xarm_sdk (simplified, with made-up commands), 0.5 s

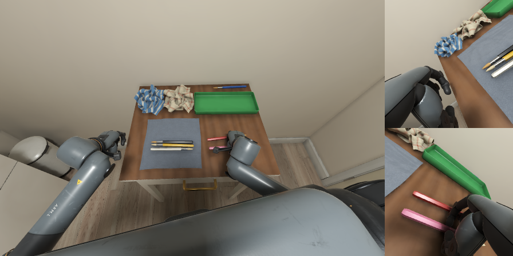R 391 -251 802, -1 -1 -100, 92 -38 0, 1, tips 18 33 107, 25 56 108, 6 44 66, -13 42 58. L 456 210 861, 0 1 -100, -98 18 0, 12, tips 18 -27 107, 26 -66 109, 6 -44 75, -13 -40 66. Base. Head -13 56. Camera 119 -16 1438, 54 -12 -83, -22 -98 0
right.set_servo_cartesian([390.7, -251.2, 802.2, -180.0, 0.8, 67.6])
right.set_gripper_position(5)
right.move_thumb(17.7, 32.7, 106.5)
right.move_index(24.8, 55.8, 108.2)
right.move_middle(5.6, 43.7, 65.8)
right.move_ring(-13.4, 41.6, 58.4)
left.set_servo_cartesian([456.1, 209.6, 860.9, 179.8, 0.4, -100.4])
left.set_gripper_position(103)
left.move_thumb(17.6, -26.8, 107.2)
left.move_index(25.7, -66.2, 108.9)
left.move_middle(5.6, -43.7, 74.8)
left.move_ring(-13.1, -39.9, 66.1)
base.move(0.0, 0.0, 0.0)
head.move(-12.8, 56.5)

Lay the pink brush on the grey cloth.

right.set_servo_cartesian([390.6, -251.2, 823.7, -180.0, 0.7, 67.6])
right.set_gripper_position(0)
right.move_thumb(17.5, 37.0, 106.2)
right.move_index(24.7, 51.7, 107.6)
right.move_middle(5.6, 44.7, 64.8)
right.move_ring(-13.4, 42.6, 57.4)
left.set_servo_cartesian([456.3, 209.5, 861.1, 179.8, 0.4, -100.4])
left.set_gripper_position(104)
left.move_index(25.9, -66.3, 108.9)
left.move_middle(5.6, -43.7, 74.9)
left.move_ring(-13.3, -39.9, 66.2)
base.move(0.1, 0.0, 0.0)
